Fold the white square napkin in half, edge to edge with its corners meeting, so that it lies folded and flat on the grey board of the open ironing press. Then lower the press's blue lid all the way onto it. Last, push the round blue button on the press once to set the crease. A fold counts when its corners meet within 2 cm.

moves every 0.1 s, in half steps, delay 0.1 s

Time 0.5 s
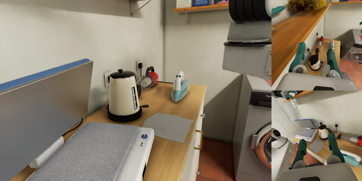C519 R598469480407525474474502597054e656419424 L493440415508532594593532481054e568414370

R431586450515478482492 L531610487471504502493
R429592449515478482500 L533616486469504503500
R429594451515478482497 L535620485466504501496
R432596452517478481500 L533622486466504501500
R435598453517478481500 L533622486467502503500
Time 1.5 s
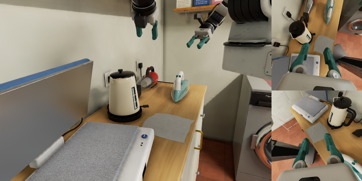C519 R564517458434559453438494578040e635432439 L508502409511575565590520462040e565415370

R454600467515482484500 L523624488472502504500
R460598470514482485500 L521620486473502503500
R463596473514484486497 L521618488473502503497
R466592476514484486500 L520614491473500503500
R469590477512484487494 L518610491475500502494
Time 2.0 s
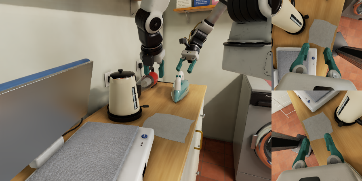C519 R550546449454574450423495564040e618448442 L514539406511590543589511455040e543422365

R472588480512486487500 L516608490477500502500
R472584482513486489497 L516604490478500504496
R474580482511486490500 L516600490478500504500
R477576483511488490500 L512594492480502503500
R483562487510492492500 L510576492482502504500
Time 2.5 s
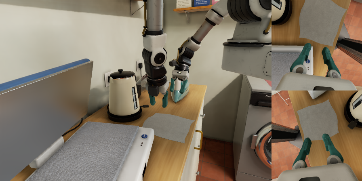C519 R542569443470583452414499552031e605468439 L518568404510596525588503453031e521440371

R488544491507494495500 L509554495486500503500
R496524495505496496500 L507530495
hold
R502500499
hold
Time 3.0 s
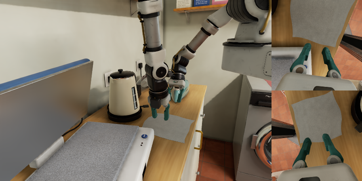C519 R540578442476586455412500548031e601479435 L519579403509598517588500452031e514451378

hold
R502498499
hold
R504496499
L504496499
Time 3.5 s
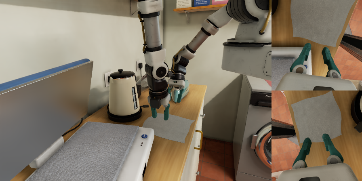C519 R539578442476586455412500548031e601479435 L519579403509598517588500452031e514451378

hold
hold
R503500497 L502502499
R503512497 L503514503
R503526497 L506526504
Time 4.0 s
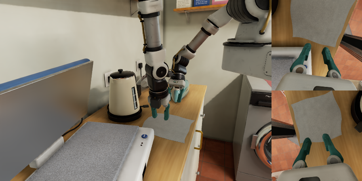C519 R540578442476586455412500548031e601479435 L519579404509598517588500452031e514451378

R502542495 L509542507
R502552495499502503500 L508552512500502500500
R502554495 L508554512
R502550495501502502500 L507548508
R502542495 L506540504499500503500
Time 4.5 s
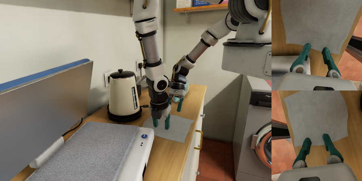C519 R540591441475585454412500548031e601490434 L520592406510598517587499451031e510463380

R503532497 L504530501
R504524499 L504522501501500502500
R504516499 L502516499
R502508499 L502508499
R502504499500500500497 L502506499
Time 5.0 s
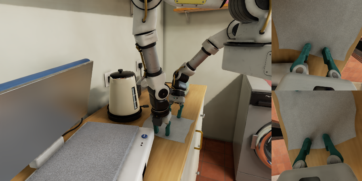C519 R540598440475585455413500549031e602500433 L521599407509598517587500451031e508472380

hold
hold
hold
R502504499500500500496
hold
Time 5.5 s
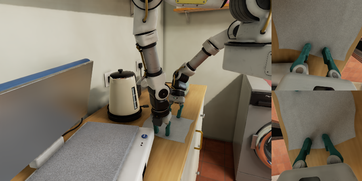C519 R540598440475585455413500549027e603502433 L521599407509598516587500451031e508472380

R504504499
hold
hold
L503506501500500500492
R504504501502500499492
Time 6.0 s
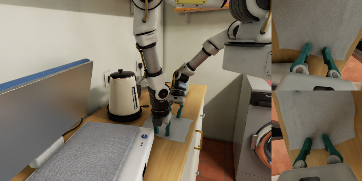C519 R540598440475585455413500549027e603502433 L521599407509598516587500451031e508472380

R505504502 L503506503
R505504502500500500500 L503506503500500500490
R506506504500500500490 L504506505500500500490
L504506505500500500493
R505506502
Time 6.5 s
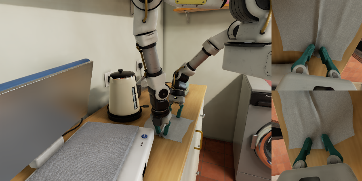C519 R540598441474585455413500549027e603502433 L521599407509598516587500451013e508472381

R505506502500500500490 L505506502500500500497
R505506502500500500491 L506506504
R507506502500500500493 L503506503500500500495
R507506502 L503506503
R505506502502500499495 L503506503
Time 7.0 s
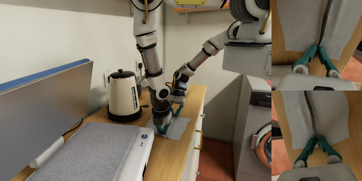C519 R540598442474585454413500549004e603502433 L521599408509598516587500451001e508473381

R506506504 L506506504
R506504504 L506504504
R505492502 L503492503
R505478502 L503478501
R502466499 L502468499
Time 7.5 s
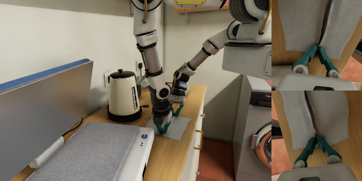C519 R541598442475586455413500549001e603501434 L522598409509598516587500451001e508472382

R503466497500500500500 L503468497
R505478496 L503480497
L504492499
hold
hold
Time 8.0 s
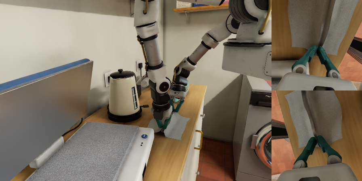C519 R541592442474586455413500549001e602493435 L522593409509598516587500451001e509466382

R502498499
hold
hold
hold
hold
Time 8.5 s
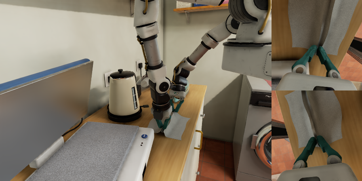C519 R541592442475586455413500549001e602493435 L522593409509598516587500451001e509466382

hold
hold
hold
hold
hold
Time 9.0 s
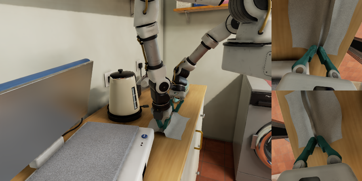C519 R541592443475586455413500549001e602493435 L522593409509598516587500451001e509466382

hold
hold
hold
hold
hold
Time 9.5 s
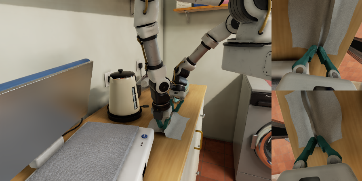C519 R541592443475586455413500549001e602493435 L522593409509598516587500451001e509466382

hold
hold
hold
hold
hold
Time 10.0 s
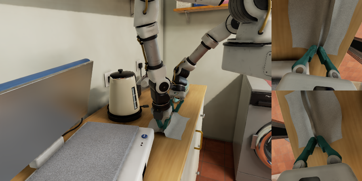C519 R541593443475586455413500549001e602493435 L522593409509598516587500451001e509466382

hold
hold
hold
hold
hold
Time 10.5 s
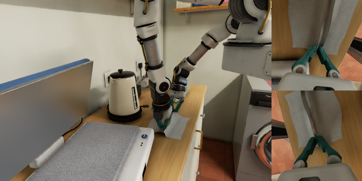C519 R541593443475586455413500549001e602493435 L522593409509598516587500451001e509466382

hold
hold
hold
hold
hold
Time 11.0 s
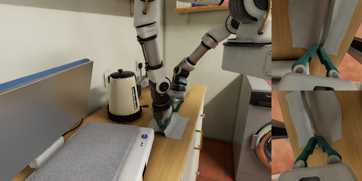C519 R541593443475586455413500549001e602493435 L522593409509598516587500451001e509466382

hold
hold
hold
hold
hold
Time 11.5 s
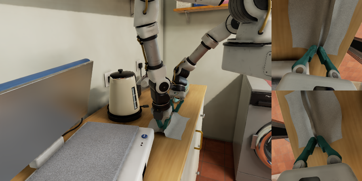C519 R541593443475586455413500549001e602493435 L522593409509598516587500451001e509466382

hold
hold
hold
hold
hold
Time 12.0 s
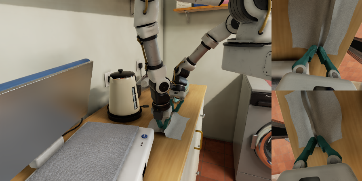C519 R541593443475586455413500549001e602493435 L522593409509598516587500451001e509466382

hold
hold
hold
hold
hold
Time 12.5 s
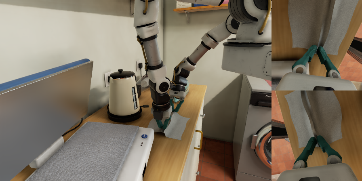C519 R541593443475586455413500549001e602493435 L522593409509598516587500451001e509466382

hold
hold
hold
hold
hold
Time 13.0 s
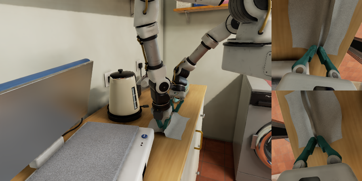C519 R541593443475586455413500549001e602493435 L522593409509598516587500451001e509466382

hold
hold
hold
hold
hold
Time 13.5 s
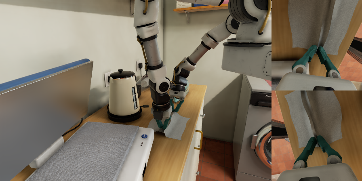C519 R541593443475586455413500549001e602493435 L522593409509598516587500451001e509466382

hold
hold
hold
hold
hold
